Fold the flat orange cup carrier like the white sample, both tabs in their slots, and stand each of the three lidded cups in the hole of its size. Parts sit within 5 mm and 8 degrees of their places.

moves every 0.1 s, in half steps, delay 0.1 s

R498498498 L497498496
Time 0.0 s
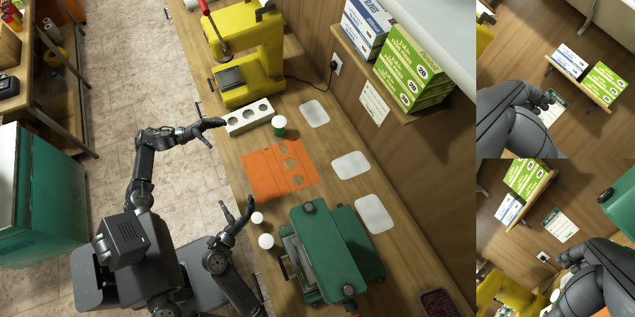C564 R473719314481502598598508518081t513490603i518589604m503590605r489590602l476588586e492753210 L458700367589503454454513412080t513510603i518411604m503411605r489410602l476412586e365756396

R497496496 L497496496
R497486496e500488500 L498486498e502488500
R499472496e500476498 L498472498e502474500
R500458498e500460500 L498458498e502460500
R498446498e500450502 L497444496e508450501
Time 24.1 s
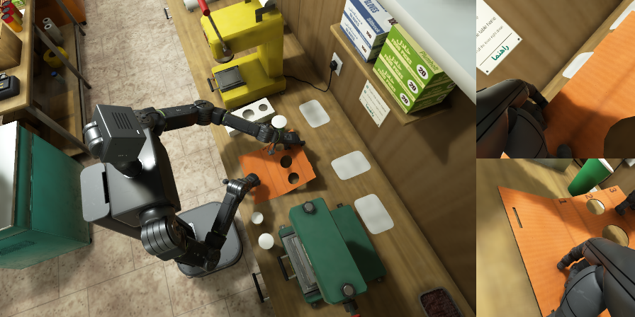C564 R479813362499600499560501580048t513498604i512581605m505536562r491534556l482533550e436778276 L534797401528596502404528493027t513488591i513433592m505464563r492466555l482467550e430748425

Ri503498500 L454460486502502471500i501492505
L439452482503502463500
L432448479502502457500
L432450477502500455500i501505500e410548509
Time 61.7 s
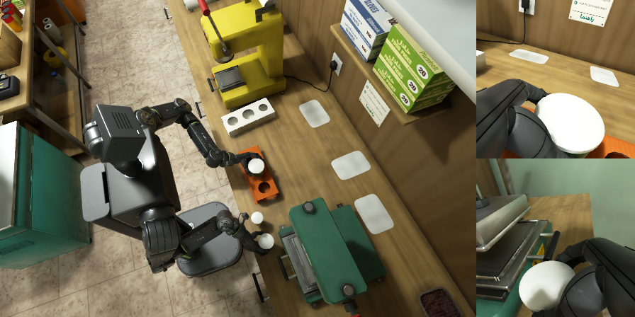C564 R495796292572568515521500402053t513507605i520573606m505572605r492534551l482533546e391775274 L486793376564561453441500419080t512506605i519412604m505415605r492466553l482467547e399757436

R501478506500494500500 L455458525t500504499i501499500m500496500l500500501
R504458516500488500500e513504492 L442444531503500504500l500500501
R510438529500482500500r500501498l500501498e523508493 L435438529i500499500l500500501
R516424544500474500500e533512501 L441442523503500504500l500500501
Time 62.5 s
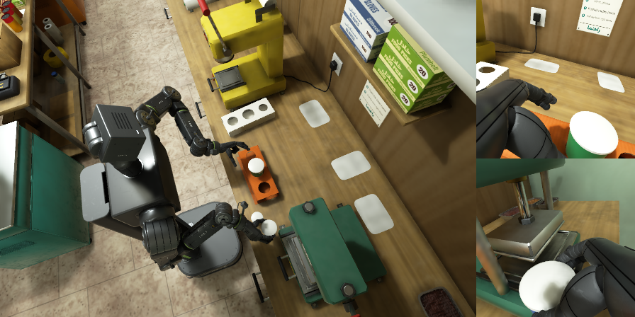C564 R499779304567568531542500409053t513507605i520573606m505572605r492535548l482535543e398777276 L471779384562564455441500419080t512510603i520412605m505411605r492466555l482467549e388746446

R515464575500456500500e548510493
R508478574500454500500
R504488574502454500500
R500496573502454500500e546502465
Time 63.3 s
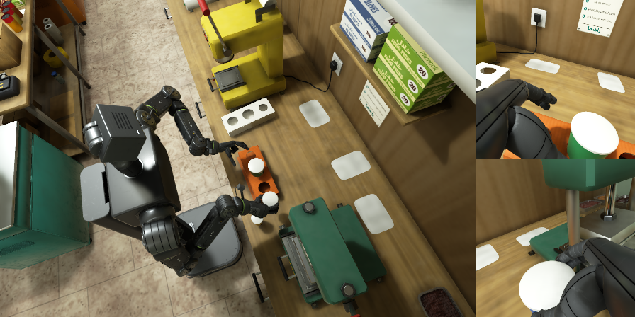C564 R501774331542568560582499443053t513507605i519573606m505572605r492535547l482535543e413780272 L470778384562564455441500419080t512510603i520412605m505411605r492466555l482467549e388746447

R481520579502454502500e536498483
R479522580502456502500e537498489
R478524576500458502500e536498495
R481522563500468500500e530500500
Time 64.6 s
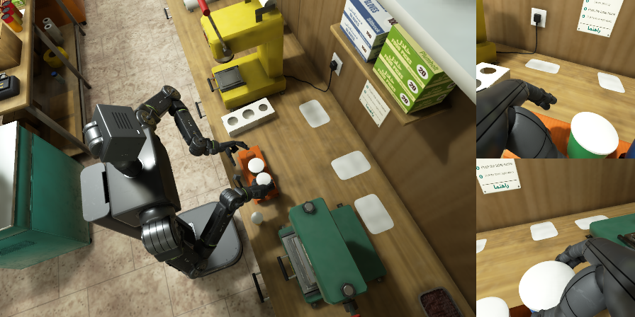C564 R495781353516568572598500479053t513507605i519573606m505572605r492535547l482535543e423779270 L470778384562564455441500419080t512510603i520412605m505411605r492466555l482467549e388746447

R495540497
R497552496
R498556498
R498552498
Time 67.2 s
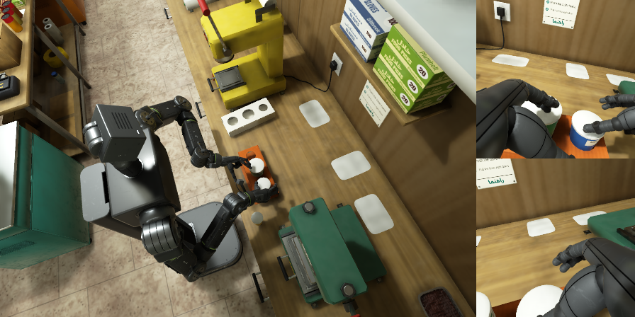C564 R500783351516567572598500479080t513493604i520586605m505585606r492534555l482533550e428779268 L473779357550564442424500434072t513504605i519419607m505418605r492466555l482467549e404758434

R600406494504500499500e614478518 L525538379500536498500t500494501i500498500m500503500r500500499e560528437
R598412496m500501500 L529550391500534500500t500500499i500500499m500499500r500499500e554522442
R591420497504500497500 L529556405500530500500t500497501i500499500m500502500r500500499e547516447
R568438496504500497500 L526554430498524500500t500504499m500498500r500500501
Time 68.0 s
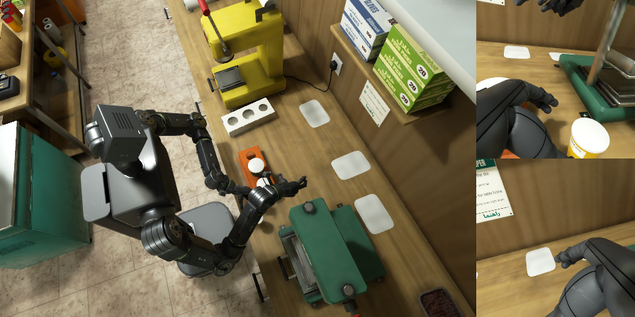C564 R525761349516565575598500479081t513490603i520588605m505589606r492534555l482533550e452772272 L481792328531564430409500460074t513504605i520417606m505418605r492466556l482467549e416763419

hold
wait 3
L498500502
R496500503
hold
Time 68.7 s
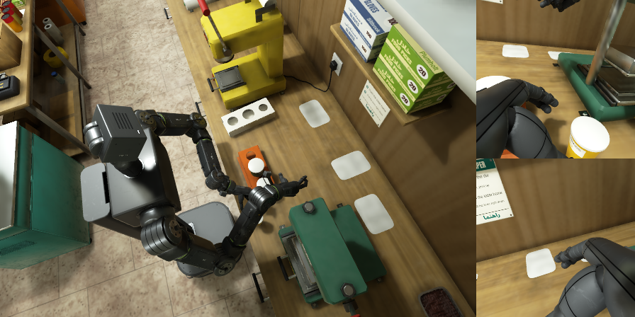C564 R525761349516564575598500479081t513490603i520588605m505589606r492534555l482533550e452772272 L481793329531564430408500460074t513504605i520417606m505418605r492466556l482467549e416763419

hold
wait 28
L501504494
L504508483t500498500i500502500m500502500
L510516470t500496500i500504500m500505500
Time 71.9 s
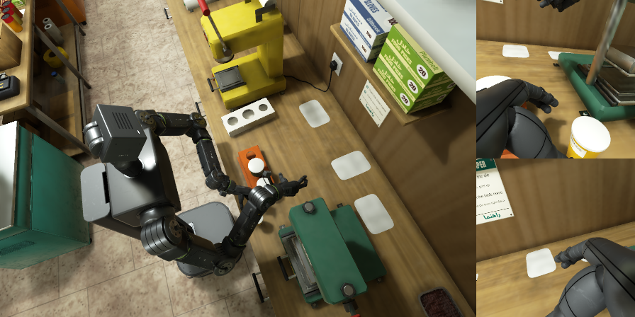C564 R525761350516565575598500479081t513490603i520588605m505589606r492534555l482533550e452772273 L481793328531564430408500460074t513504605i520417606m505418605r492466556l482467549e416763418

L515522462t500496500
L516526457t500496500i500504500m500504500e520512457
L514526460t500498500i501500500m500501500
L512520468t500493500i500503500m500503499r500500499
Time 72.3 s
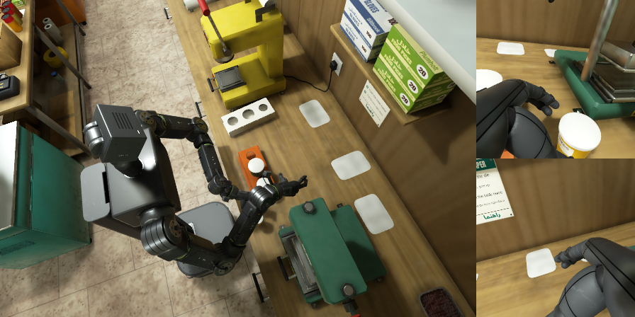C564 R525761350516565575598500479081t513490603i520588605m505589606r492534555l482533550e452773273 L484797322531564430408500460064t513499605i520422606m505423605r492466556l482467549e419766411

L507514477t500501500i500499500m500501500r500500499
L502508488t500495500i500503500m500503500
L499502494t500502500i500501500m500499501r500500501
Li500501500m500499500r500500501
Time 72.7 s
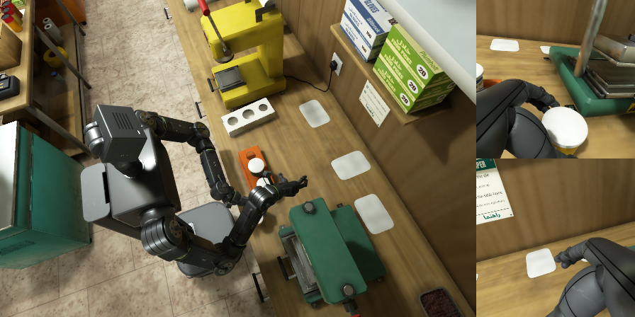C564 R525761350516564575598500479081t513490603i520588605m505589606r492534555l482533550e452773273 L486800318531564430408500460060t513496605i520423606m505425605r492466555l482467549e420767408

Lt500499500i500501500m500503500
Lt500493500i500506500m500509500
Lt500490500i500510500m500512500
Lt500490500i500510500m500512500
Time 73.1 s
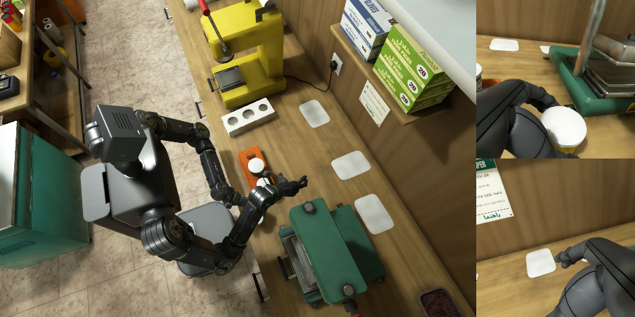C564 R525761350516564575598500479081t513490603i520588605m505589606r492534555l482533550e452773273 L486799318531564430408500460049t513492605i520429606m505431606r492466556l482467549e420767408

Lt500490500i500511500m500506500
Lt500499499i500499499m500501499
Lt500492499i500500499m500503498r500500498
Lt501486498i499503499m500506498l501500498
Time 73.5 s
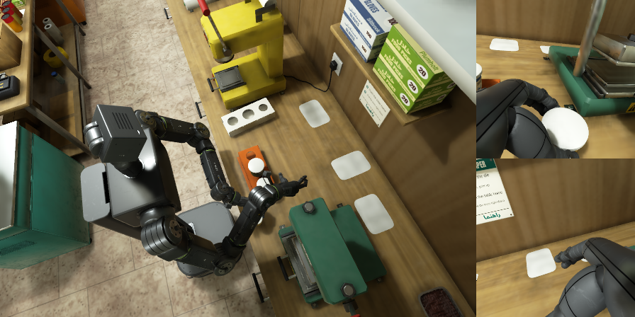C564 R525761350516564575598500479081t513490603i520588605m505589606r492534555l482533550e452773273 L486799318531564430408500460044t513490605i520432605m505434605r492466555l482467549e420767408

L498498500t501485498i499506500m500508498r500500497
L498490502t501485498i499508500m500510498
L497478507500498500500t501485498m500511498r500500498l500500498
L493458519500492500500i500508499r500500498
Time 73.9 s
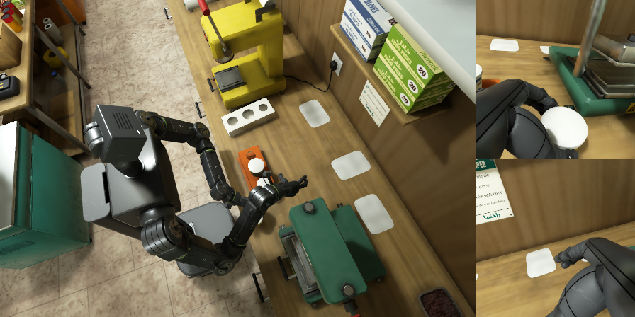C564 R525761350516564575598500479081t513490603i520588605m505589606r492534555l482533550e452773273 L486798318531564430409500459042t513489604i519433606m505434605r492466553l482467547e420766408

L484442533500488500500i500507499m500510498r500500498l500500498e498490527
L473434552500484500500e488488540
L463434570500480498500r500500498l500499498e475488552
L454446587500478498500e458490561
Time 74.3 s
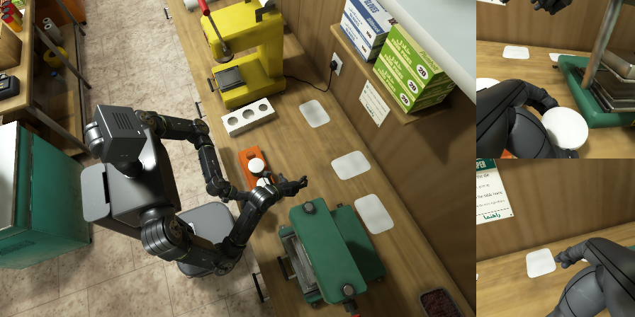C564 R525761350516564575598500479081t513490603i520588605m505589606r492534555l482533550e452773273 L482788326537564433412500452042t513489605i520434605m506435605r492466551l482466545e418765414

L449458598500476500500e445490564
L446472605500474500500r500499498l500499498e435486568
L449480608500474500500e416488564
L449488610500474500500e404488560
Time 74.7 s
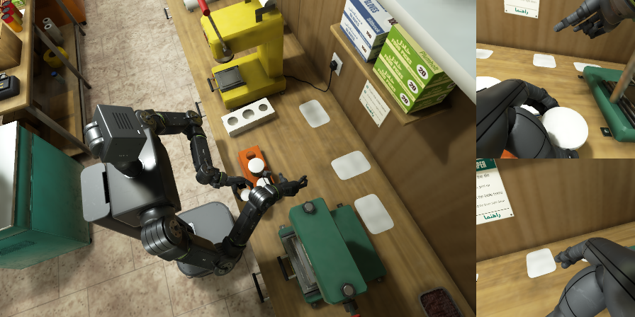C564 R525761350516564575598500479081t513490603i520588605m505589606r492534555l482533550e452773273 L474782343546564438420500440042t513489605i520434605m506435605r492466548l482465543e407763425

L456492613500474500500e394488553
L460496615502474498500t501484498r500499499e396480551
L468498618502474498500
L478498618502474500500
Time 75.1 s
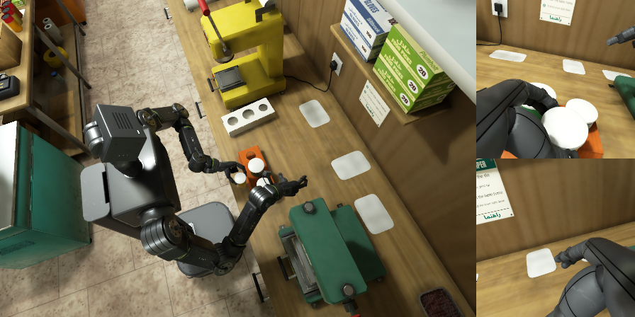C564 R525761350516564575598500479081t513490603i520588605m505589606r492534555l482533550e452773273 L469781360554564445428500430042t513489605i520434605m506435605r492465547l482465543e394761433

L491498619500474500500
L508496616500474500500
L524496612500474500500e480448541
L540502599502476500500e500460530
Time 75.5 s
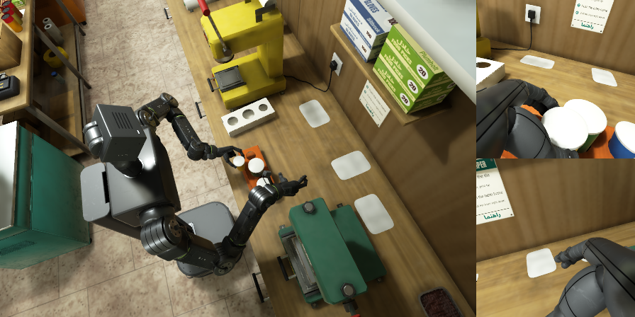C564 R525761350516565575598500479081t513490603i520588605m505589606r492534555l482533550e452773273 L469781383562564454441500419042t513489605i520434605m506435605r492465547l482465543e382750443

L553506585502480500500
L551512561502486500500
L540512539
L523508519500494500500
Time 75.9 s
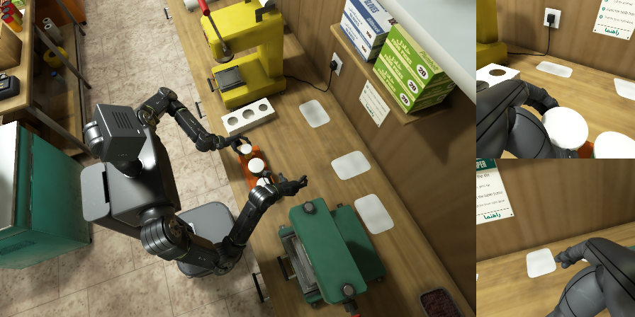C564 R525761350516565575598500479081t513490603i520588605m505589606r492534555l482533550e452772273 L478783396566564461449500414042t513489605i520434605m506435605r492465547l482465543e384747446

hold
hold
hold
hold
hold
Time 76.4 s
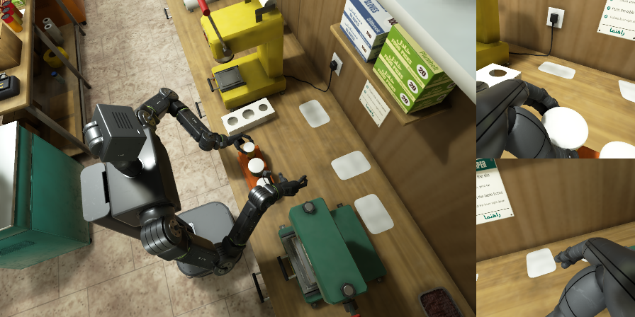C564 R525761350516565575598500479081t513490603i520588605m505589606r492534555l482533550e452772273 L479783397566564462450500413042t513489605i520434605m506435605r492465547l482465543e385748445

hold
L497498496
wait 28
R497498496 L498500498
R489504492500500498500 L498504498
R477510483497500494500 L498512498
R459520469496498488500 L498526500500500502500
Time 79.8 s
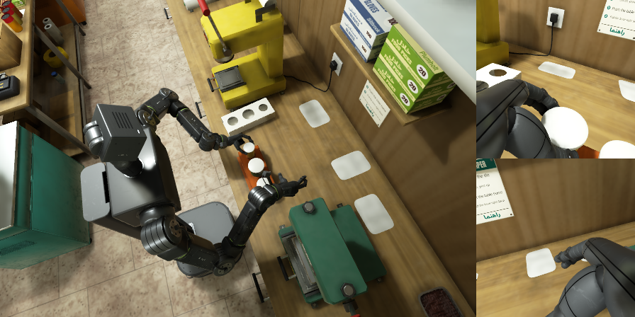C564 R524762349517565574598499479081t513490603i520588605m505589606r492534555l482533550e450773271 L479784396566564461450500413042t513489605i520434605m506435605r492465547l482465543e385748445

R443528456494498483500 L498540500
R430536445493498479500 L498552500
R423540440493500479500 L496558499
R421542439493500479500 L498554498e501514490
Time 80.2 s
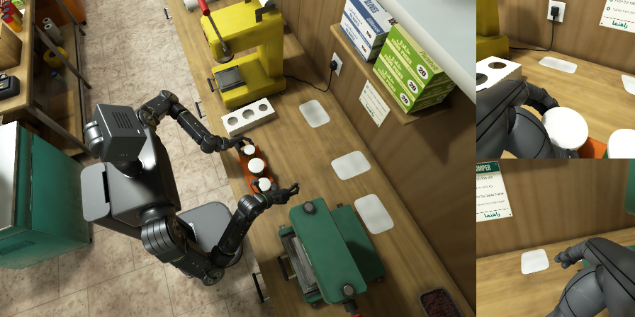C564 R515767342523565572597489480081t513490603i520588605m505589606r492534555l482533550e441775264 L479791397566565462450499413042t513489605i520434605m506435605r492465547l482465543e384750444

R421542439491500477500 L498546498e503512492
R419544441491498477500 L500530500
R419544441491498477500e380472436 L498518500t502487499i500505500m499507499r500499500
R421542443491498479500e378466449 Lt500496500i500502500m500502500
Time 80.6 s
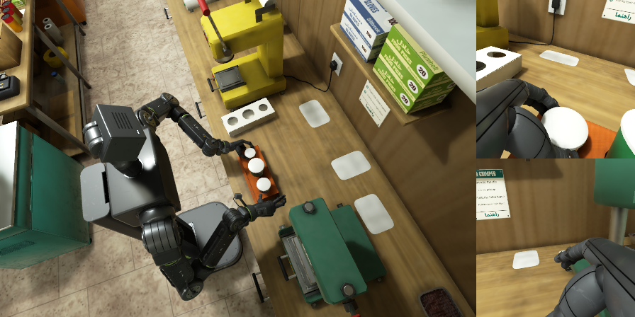C564 R500775330532565568595473481081t513490603i520588605m505589606r492534555l482533550e416773249 L479799397566565461450499413042t513489605i520434605m506435605r492465547l482465543e384753442

R426538446493500479500e382462462 L498502498t500501500i500499500m500499500r500501500
R441532456494500483500e400466480 Li500499500r500501500
R457524468496500488500 Lt500502500i500498500m500498500
R475514483497500494500 Lt500502500i500498500m500498500
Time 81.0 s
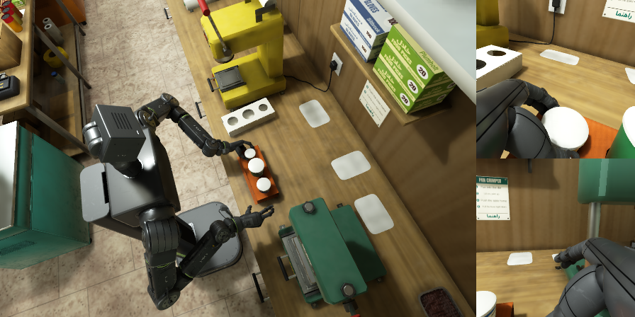C564 R490780322539564566591463483081t513490603i520588605m505589606r492534555l482533550e399767244 L479799397566565462450499413046t513491605i520432606m506433606r492465547l482465543e384753441

R489508492 L498500500t500505500i500495500m500493500r500500501l500501501
L492494503i500494500m500493500r500502502
L483484508r500501505l500502504
L468468517
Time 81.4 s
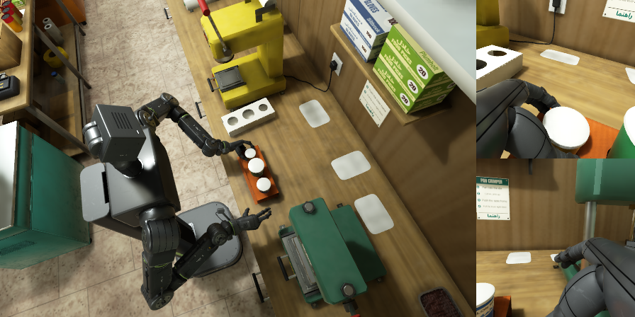C564 R489781321539564566591462483081t513490603i520588605m505589606r492534555l482533550e396766244 L478799397566565462450499413056t513495605i520427606m506427606r492466549l482466544e384753442

L451450525t499503500i500497500m500497500r500500503
L440434533t499508500i500492500m500492500r500500502l501500504
L434424536t500513499i499489500m500486500r500500503
L442428533t500512498i499490499m500487499
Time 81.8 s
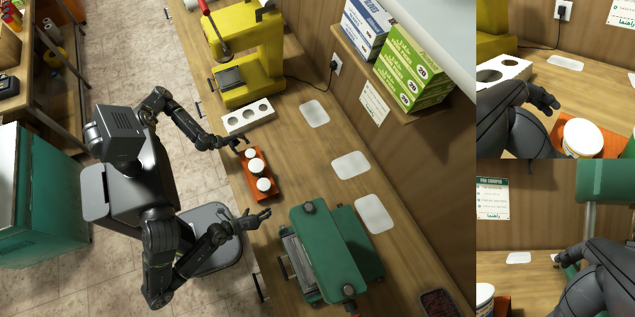C564 R489781321539564566591462483081t513490603i520588605m505589606r492534555l482533550e396766244 L469788402566565462450499413072t512503605i520418606m506419606r492466553l482467549e376742448

L453440525i500493498
L468458517t500503499
L481474509
hold
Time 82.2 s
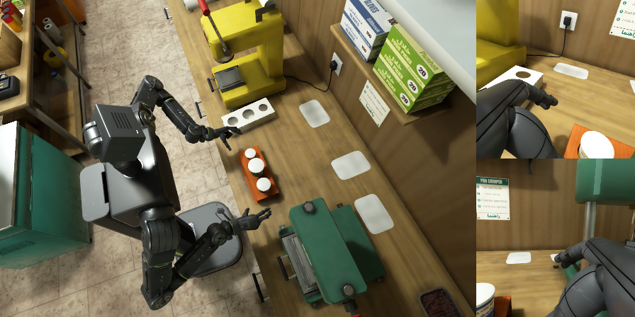C564 R488781321539564566591462483081t513490603i520588605m505589606r492534555l482533550e396766244 L463781406566565462450499413080t512510603i520415606m506410605r492466555l482467550e371733452

hold
hold
hold
hold
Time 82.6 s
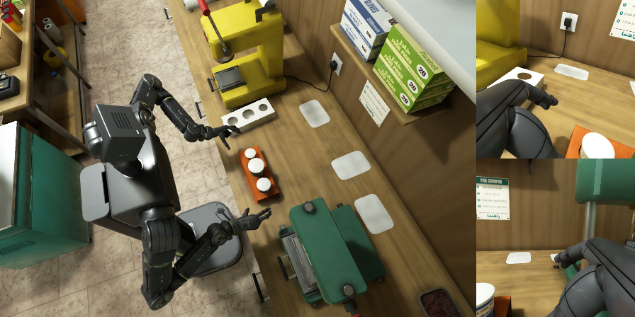C564 R489781321539564566591462483081t513490603i520588605m505589606r492534555l482533550e396766244 L462780406566565462450499413080t513511603i520415606m506410605r492466555l482467550e370731453

hold
R500498498
hold
hold
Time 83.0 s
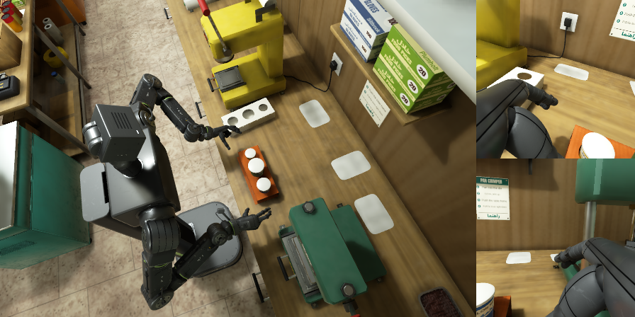C564 R489781321539564566591462483081t513490603i520588605m505589606r492534555l482533550e396766244 L462780406566565462450499413080t513511603i520415606m506410605r492466555l482467550e370731453

R500500498
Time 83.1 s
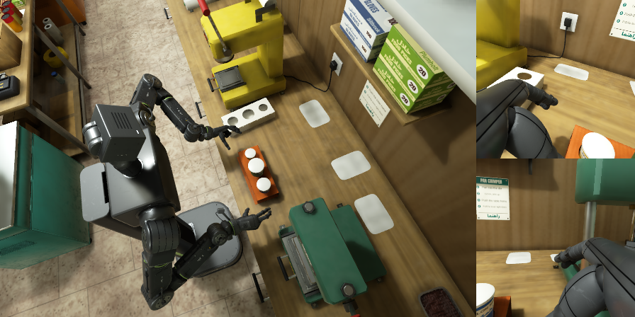C564 R489781321539564566591462483081t513490603i520588605m505589606r492534555l482533550e396766244 L462780406566565462450499413080t513511603i520415605m506410605r492466555l482467550e370731453

hold
hold
hold
hold
hold
hold
hold
hold
hold
hold
hold
hold
hold
Li500497499
done
